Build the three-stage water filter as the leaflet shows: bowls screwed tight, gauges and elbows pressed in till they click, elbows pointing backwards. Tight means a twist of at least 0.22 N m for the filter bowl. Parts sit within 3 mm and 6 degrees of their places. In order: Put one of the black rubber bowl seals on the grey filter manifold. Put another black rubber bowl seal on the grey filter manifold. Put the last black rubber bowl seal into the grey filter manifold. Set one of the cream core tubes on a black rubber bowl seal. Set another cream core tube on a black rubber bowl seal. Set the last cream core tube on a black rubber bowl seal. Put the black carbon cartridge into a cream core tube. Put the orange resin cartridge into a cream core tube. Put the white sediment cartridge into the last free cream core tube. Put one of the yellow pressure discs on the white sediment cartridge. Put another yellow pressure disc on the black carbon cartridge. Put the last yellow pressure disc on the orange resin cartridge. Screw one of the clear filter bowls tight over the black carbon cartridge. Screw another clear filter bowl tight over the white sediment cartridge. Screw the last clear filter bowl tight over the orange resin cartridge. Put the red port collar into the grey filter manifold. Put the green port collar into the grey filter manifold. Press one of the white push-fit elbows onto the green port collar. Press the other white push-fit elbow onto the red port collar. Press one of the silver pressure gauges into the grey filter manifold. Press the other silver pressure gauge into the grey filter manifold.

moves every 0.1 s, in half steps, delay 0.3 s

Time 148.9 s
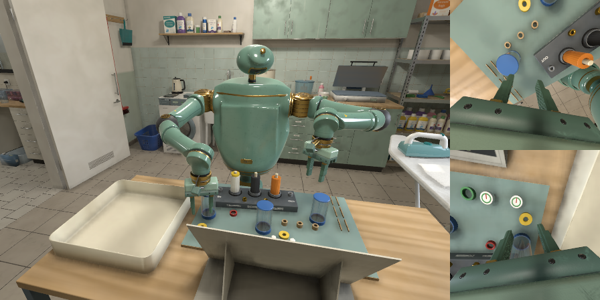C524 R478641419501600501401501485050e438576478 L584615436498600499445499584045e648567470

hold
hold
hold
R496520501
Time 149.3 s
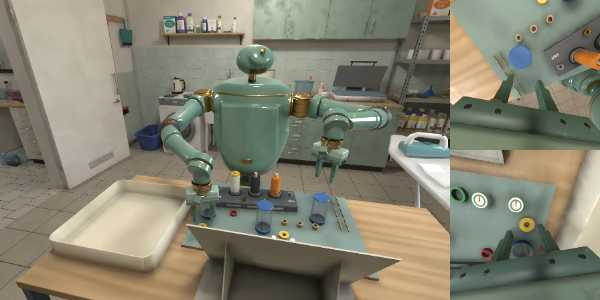C524 R479647418501600500401501485050e440581478 L590615435500600500439500579045e650566473

R492538500
R494540501
R498528500
R500514500
hold
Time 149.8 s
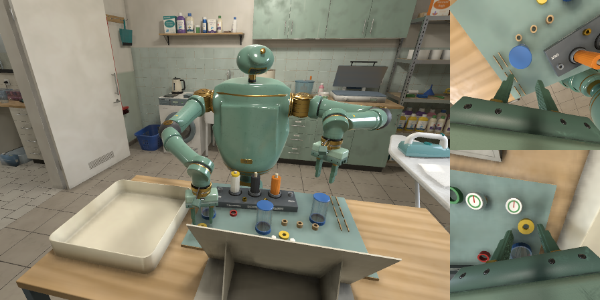C524 R478651418501600500401501485050e441583479 L590615435500600500439500579045e650566473

R500500502
hold
R500496502
R500482500
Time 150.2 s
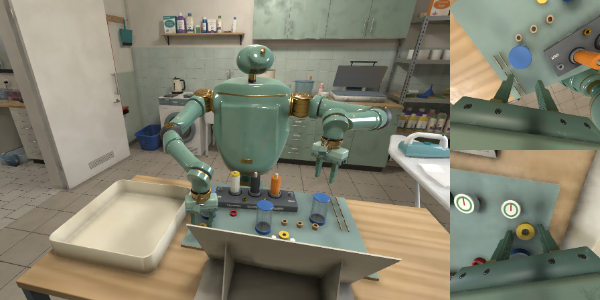C524 R478655418501600500401501485050e442586479 L590615434500600500439500579045e650566473

R500468500
R500462500
R500466502
R502478502
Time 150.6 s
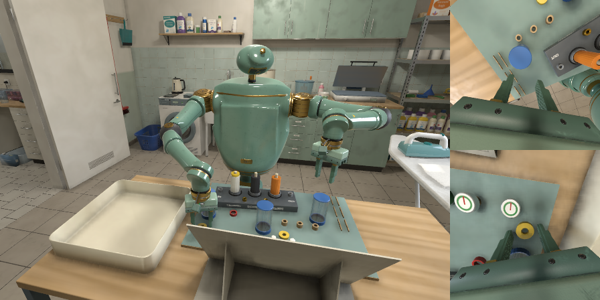C524 R477654418501600500401501485050e441585479 L589615434500600500439500579045e650566473

R500492500
hold
hold
R500518502
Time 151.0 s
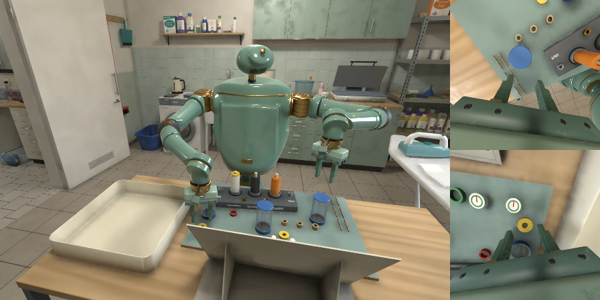C524 R477647418501600500401501485050e439581479 L589615435500600500439500579045e650566473

R500536502
R502538502
R502528502
R500516502
